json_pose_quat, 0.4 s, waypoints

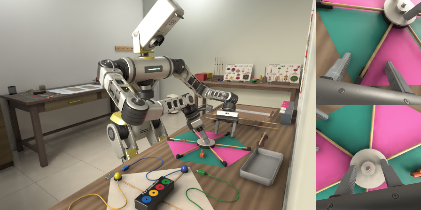R 370 89 36, 34 33 -88, 70 -71 0, 50. L 376 244 16, 19 -57 -80, -95 -31 0, 72. Base. Camera 877 -643 419, -74 63 -24, 66 75 -3
{"right": {"position": [0.370, 0.089, 0.036], "rotation": [0.090, -0.898, -0.368, -0.224], "gripper": 0.050}, "left": {"position": [0.376, 0.244, 0.016], "rotation": [0.185, 0.767, -0.558, 0.256], "gripper": 0.072}, "base": [0.000, 0.000, 0.000]}

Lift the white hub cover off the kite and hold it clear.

{"right": {"position": [0.370, 0.090, 0.035], "rotation": [0.090, -0.898, -0.368, -0.223], "gripper": 0.019}, "left": {"position": [0.374, 0.244, 0.004], "rotation": [0.181, 0.770, -0.559, 0.249]}}
